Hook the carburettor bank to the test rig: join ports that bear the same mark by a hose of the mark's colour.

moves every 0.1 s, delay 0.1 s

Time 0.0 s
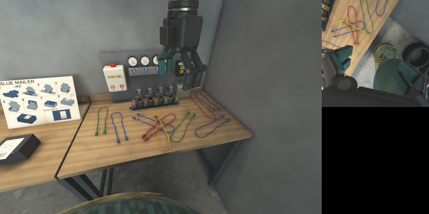C535 R516532326500600500551500414112e594475235 E560536

hold
R500498500
R500495500e500495500
R500490500e500489500
R499485500e500484500
R499481500e500481500
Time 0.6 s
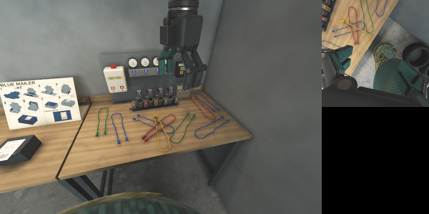C535 R516532326500600500551500414112e594475234 E560536

R500477500e500479500
R500473500e499478499
R500475500e499479499
R500479500e500480500
R500481500e501480500
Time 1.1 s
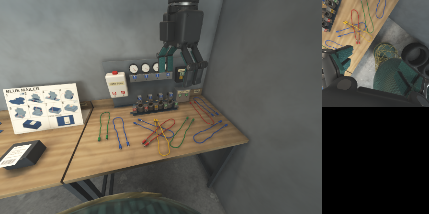C535 R516530326500600500551500414112e593475234 E560536

R500480500e500479500
R500480500e500480500
R500480500e500480500
R500480500e500480500
R500481500e500480500
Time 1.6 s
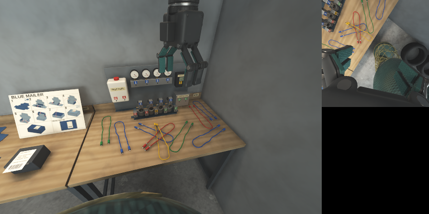C535 R516530326500600500551500414112e593475234 E560536

R500481500e500480500
R500479500e500480500
R499480500e500480500
R499480500e500480500
R500480500e500480500
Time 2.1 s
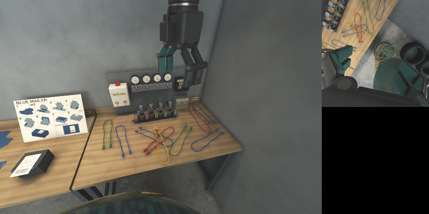C535 R516530326500600500551500414112e593475234 E560536

R500481500e501480500
R500480500e501480500
R500479500e500480500
R500480500e500480500
R500481500e500480500
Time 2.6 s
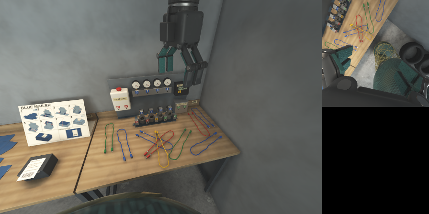C535 R516530326500600500551500414112e594475234 E560536

R500482500e500480500
R500485500e501481501
R499490500e501485501
R499495500
hold
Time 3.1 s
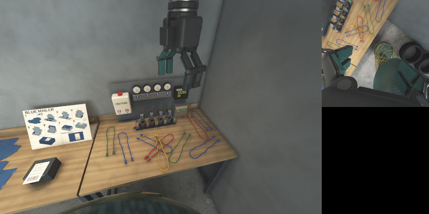C535 R516532326500600500551500414112e594475235 E560536

hold
hold
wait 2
B500500503
B499500509
B498500517
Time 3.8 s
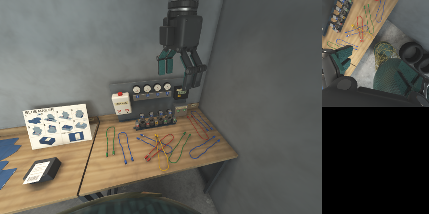C535 R516532326500600500551500414112e594475235 E560536

B497500526
B497500534
B496500541
B495500548
R499500500 B495500554
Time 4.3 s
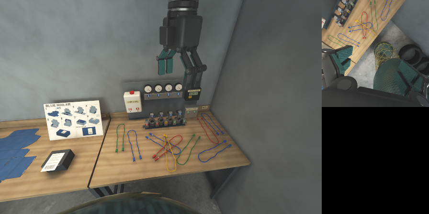C535 R516532326500600500551500414112e594475235 E560536

B494500560
B493500566
B493500571
B493499575
R499499500 B492499578
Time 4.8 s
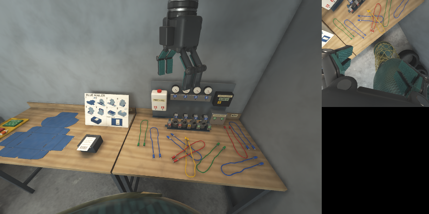C535 R516532326500600500551500414112e594475235 E560536

B492499579
B492499580
B492499581
B492499582
B492499581
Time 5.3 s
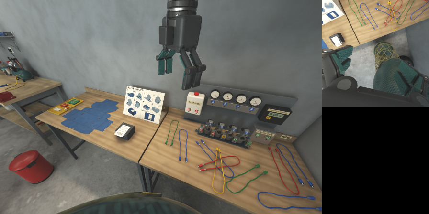C535 R515532326500600500551500414112e593474235 E560536

B492499578
B492499576
B493499572
B494499568
B494499563
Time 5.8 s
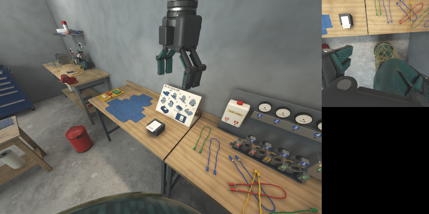C535 R515532326500600500551499414112e594474235 E560536

B494499557
R500500499 B495499551
B496500544
B496500537
B497500529
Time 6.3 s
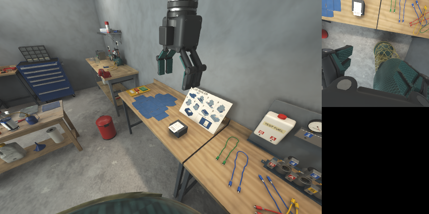C535 R516532326500600500551499414112e594474235 E560536

B498500522
B499500513
R502500500 B500500506
hold
hold
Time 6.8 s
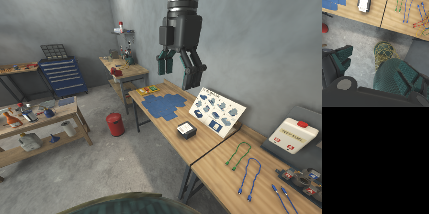C535 R516532326500600500551499414112e594475235 E560536

hold
hold
E493501
E474503
E445506
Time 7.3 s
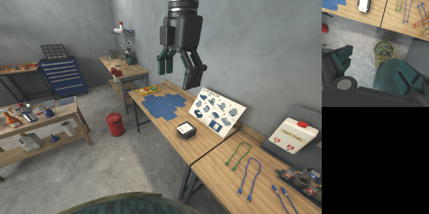C535 R515532326500600500552500414112e594475235 E560536

E413509
E385512
E363515
E351516
E348516
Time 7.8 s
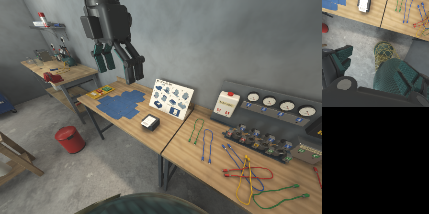C538 R468531320500600500585500447112e580473275 E533539

E356515
E374514
E400511
E434507
hold
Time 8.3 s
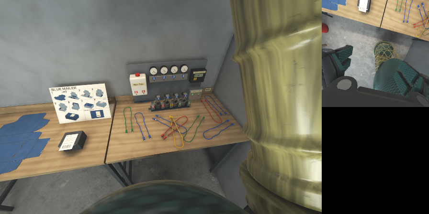C543 R414529271500600500598500519112e527471313 E490543

hold
hold
hold
hold
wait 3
R499500501500500501500
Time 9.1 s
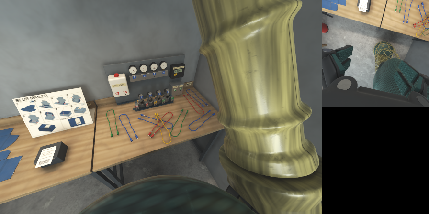C543 R409528260500600500595500530112e516471315 E483544

R497501504501500502500
R496502507502501503500
R494503509502501504500
R491503511502501506500
R489504514503501507500
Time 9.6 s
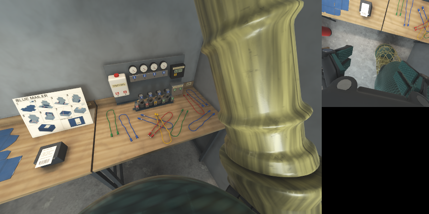C543 R407530263495600502595504529112e517471316 E483544

R488504517504501508500
R487504519504501510500
R486503521505501511500
R485502524506501512500
R483502526506500513500
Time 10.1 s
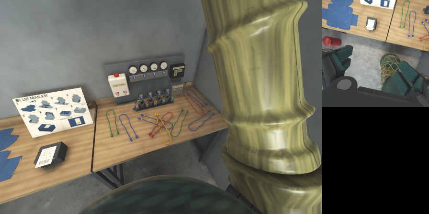C543 R399532274478597510594519528112e521471318 E483544

R483501527506499514500
R483499528506499515500
R483497529507498516500
R484496528508497516500
R485495528508495516500
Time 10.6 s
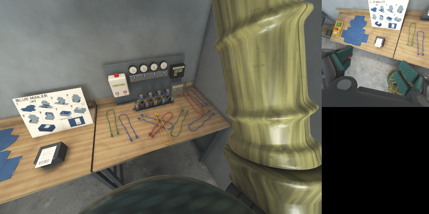C543 R390531289452585520585540534112e528472322 E483544

R485494526508494516500
R487493525508493517500e519501507
R490493521509491517500e520501507
R493492517509489516500e521503508
R496493514509487515500e521504509
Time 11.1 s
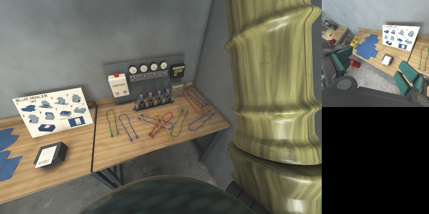C543 R383528302426564523564556552112e537474327 E483544

R499495510509486514500e522504509
R503498505508484512500e522504509
R507501501508483511500e522505509
R511505498508482510500e523506509
R515510497507482508500e522507509
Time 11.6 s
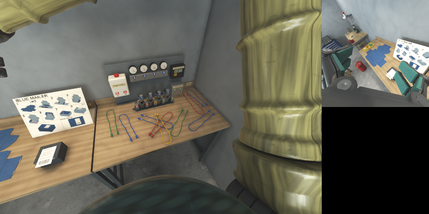C543 R384527305409541506531558575112e549476332 E483544

R518513500505483505500e522507509
R520518505503484503500e521507508
R522524512501487500500e519505505
R523528523498491497500e518504504
R524532535495495494500e517503502
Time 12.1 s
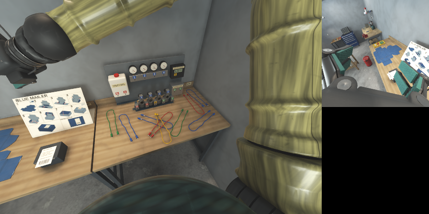C543 R395537309408535482505554584112e560480337 E483544

R526537547492499491500e515502501
R528539555491503488500e513501500
R530540558491505486500e511501499
R534542559491507485500e510500498
R539542559491510484500e510500498
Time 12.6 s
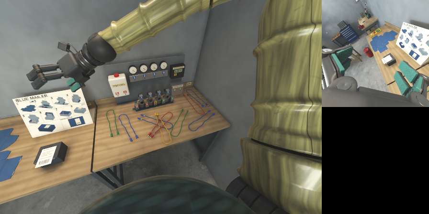C543 R410558336416549477518565574112e569483339 E483544

R544542558491511483500e510499498
R549543557492512482500e509499498
R553542556492514481500e509499497
R556540555493515481500e509499497
R559537552494516482500e509499497
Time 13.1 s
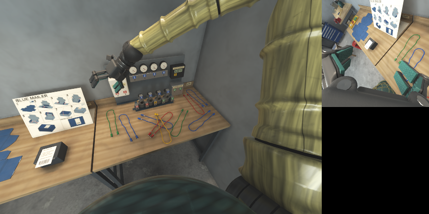C543 R437581368431570484553565555112e576485340 E483544

R561534550494517482500e509499497
R563531547495518483500e509499496
R564528544496518483500e508499496
R563525540496518484500e508499496
R563523537497519485500e507499496
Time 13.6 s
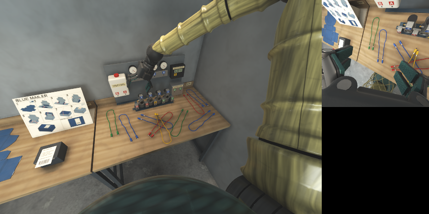C543 R472599394452588494584547526112e584487339 E483544

R562520535498518486500e507498496
R561518531499517487500e507498497
R559516527499517487500e507499497
R557513524500517488500e506499497
R553511521500515489500e505499497
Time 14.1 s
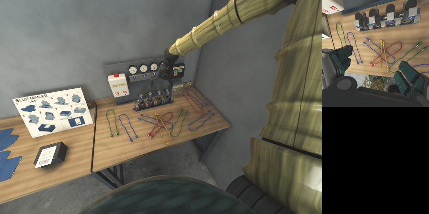C543 R506610412475597502596525493112e590488338 E483544

R550509518500514490500e504499498
R546508515501513490500e504499498
R542506513501512491500e503499498
R537505511501511492500e503500498
R533504509501509493500e502500498
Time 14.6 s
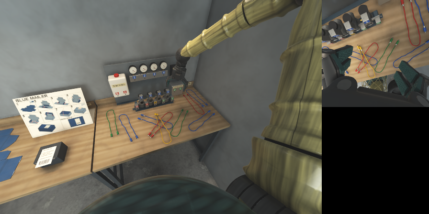C543 R533616420493600506594509468112e595489337 E483544

R527502507501508495500e501499498
R523501506501507495500e501499499
R518501504501505496500e501500500
R513502502501503497500
R507501501500502498500
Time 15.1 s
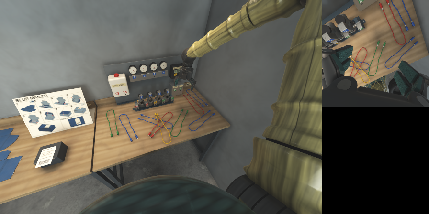C543 R547617424502600508590501456112e597489337 E483544

R502500500500501499500
hold
hold
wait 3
R499499499
hold
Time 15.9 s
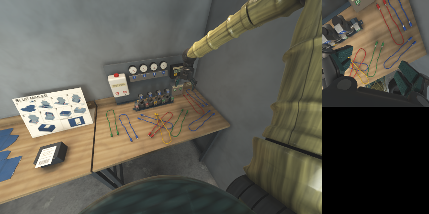C543 R548617424504600508589500455112e596488337 E483544

hold
R499502500500500500460
R499515501500500500460e499508508
R500530502500500500460e497514515
R501548504500500500460e492521522
R501560505e487528528
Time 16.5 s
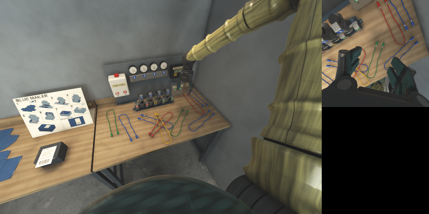C543 R548624425504600508589500455069e595492340 E483544

R501565505e486533530
R502565505e485535531
R502564505e484536529
R501562504501500500500e484538527
R500551504e487533521
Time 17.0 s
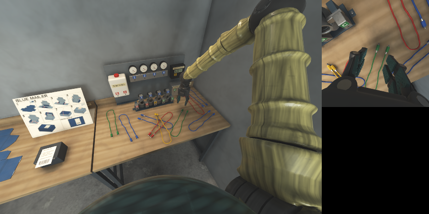C543 R549659427504600507589500455054e587510356 E483544

R500536503e491524515
R500517501e495512507
Re498504502
R499499499
hold
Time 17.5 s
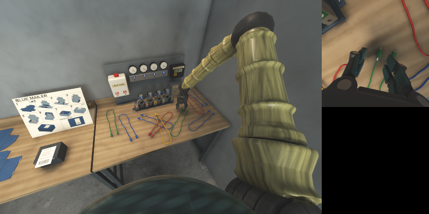C543 R549675429504600507589500455054e583521363 E483544

R500502499500500500474
R502507494
R503513490500501500500
R502512492
R501507497
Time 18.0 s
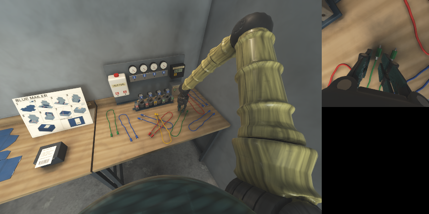C543 R550678426504600508589500454028e582521364 E483544

R500502500
hold
hold
hold
R500502500
R500504500
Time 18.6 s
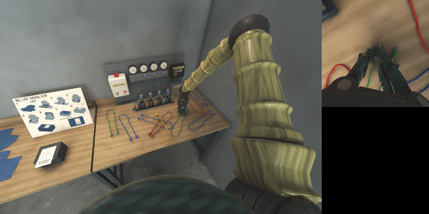C543 R551680426504600508589500454028e581522364 E483544

R500505499
R499505499
R499506499
R500505500
R500505500
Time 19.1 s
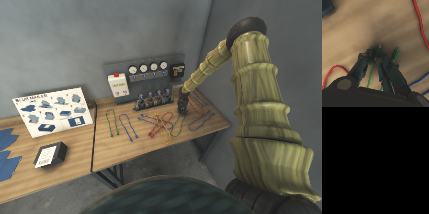C543 R551683426504600508589500454028e580524365 E483544

R500500500
hold
hold
hold
hold
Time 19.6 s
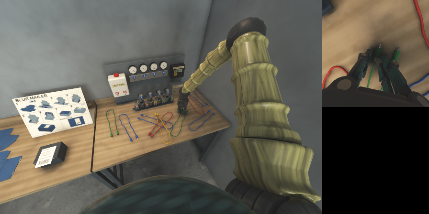C543 R551684426504600507589500454028e581524365 E483544

hold
R499500500500500500472
hold
hold
hold
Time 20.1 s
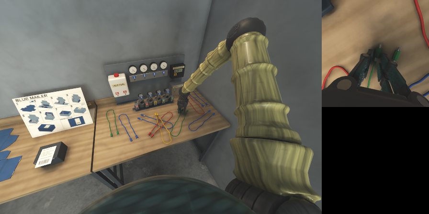C543 R550684426504600507589500454013e581524365 E483544

hold
hold
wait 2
R500487499501496500500
R499476499501490499500
R493473503501478499500
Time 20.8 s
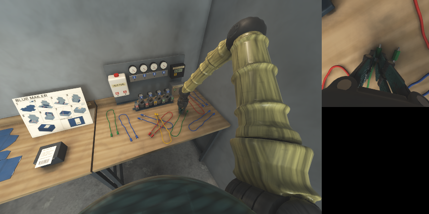C544 R551682425504600508590500457013e581523364 E483544

R487478508501467499500e526499493
R483488514501462500500
R481497518501463500500
R480502518502469500500
R481503515502478501500
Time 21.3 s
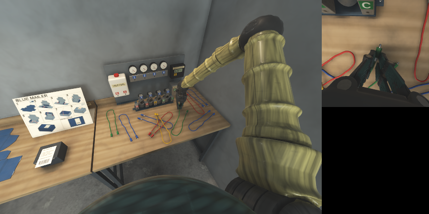C543 R543673431499599511599499513013e591524362 E483544

R488501509501489500500
hold
hold
hold
R495501508501500501500e501507502
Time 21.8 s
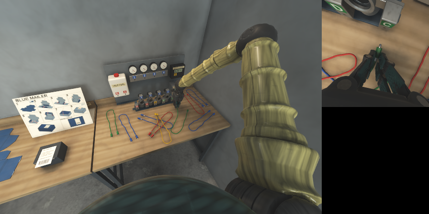C543 R538674435496599512594499533013e592528364 E483544

R490501517e498512505
R491501517501500501500
R494500514
R496499510
R497499508
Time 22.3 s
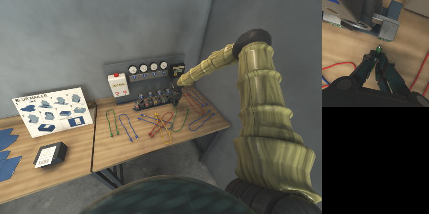C544 R535674442495599513594500533013e591533366 E483544

R497499507
R497499505
R498499504
hold
hold
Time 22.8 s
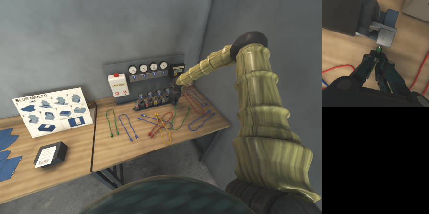C543 R534674445495599513594500533013e590535367 E483544

hold
R497497506
R496495509
R495495510
R495495511
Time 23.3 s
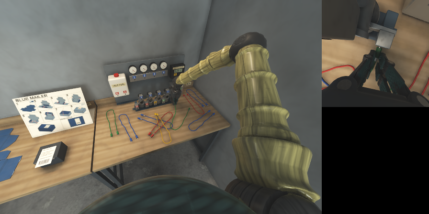C543 R534674446496599511594500533013e589535368 E483544

R495495511
hold
hold
hold
hold
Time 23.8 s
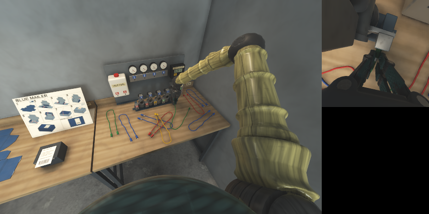C543 R534674447496599511594500533013e589536368 E483544

R498497503502500500500
R499499499501500500500
R500499498
hold
R499499498
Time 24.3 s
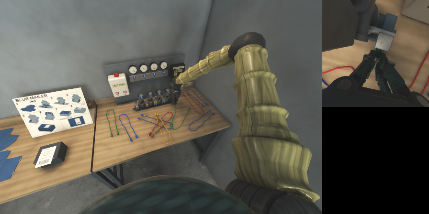C544 R534674446496599511594500533013e589535367 E483544

hold
R499499498500500500513
R499499499
R499500500501499500500
hold
hold
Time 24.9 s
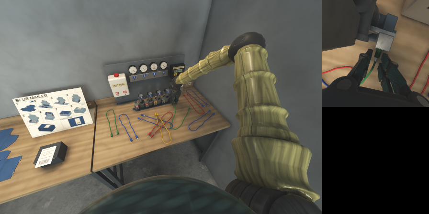C543 R534674446496599512594500534026e588535368 E483544

hold
hold
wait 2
R500485497500501500528e508492495
R502469493
R505454485500502500500
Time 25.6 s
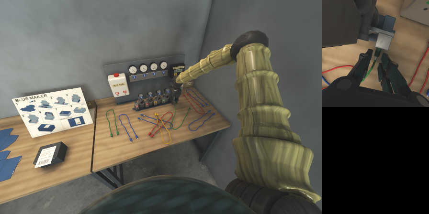C544 R534670445496599512594500533030e590534366 E483544

R508447477500505500500
R512451475499511500500e517459475
R518464476498517500500e515467477
R531484483498521500500e512477482
R542502490498525500500e511488488
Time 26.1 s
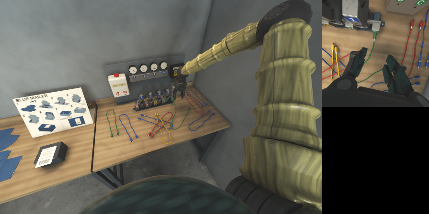C543 R542647435498599512599500514054e598514355 E483544

R549520496498530500500e508501497
R550533500498532500500e503510505
R541544501499529500500e497518512
R529548501499524500500e491523516
R516543500499515499500e490523516
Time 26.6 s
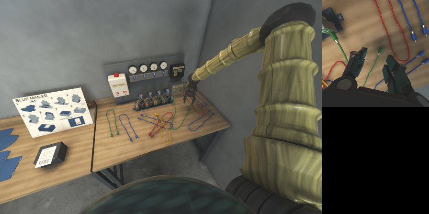C543 R566663433503600509592501461054e601515354 E483544

R506532500500506499500
R501517499
hold
R499499499
R499499499
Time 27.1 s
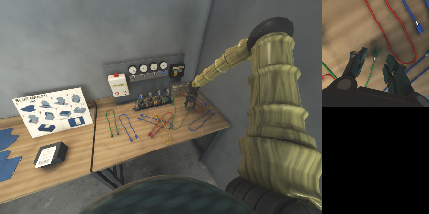C543 R569675433504600508588500452054e598524360 E483544

R499501499500500500474
R497506494500498500500
R495513490500496500500
R495516492
R498516497
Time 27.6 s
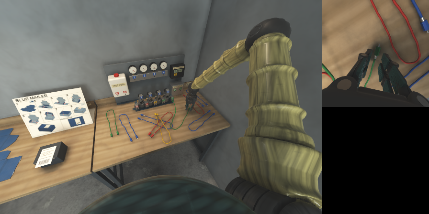C543 R568679431504600508589500455028e597524361 E483544

R499513500
R500509500
R500504499
hold
hold
